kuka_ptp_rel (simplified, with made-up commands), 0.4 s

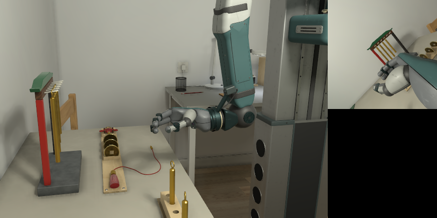R joints 85 86 106 -98 86, 145 -535 981, 67 -73 -9, -74 -68 1, 22, tips 15 28 125, 21 65 125, 4 65 125. Torso joints 868. Base. Camera 869 -696 1217, -94 21 -25, 22 98 0

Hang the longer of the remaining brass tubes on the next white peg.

PTP_REL {A1 -5.34, A2 8.37, A3 -3.56, A4 -4.49, A5 0.46}
GRIP(21.8)
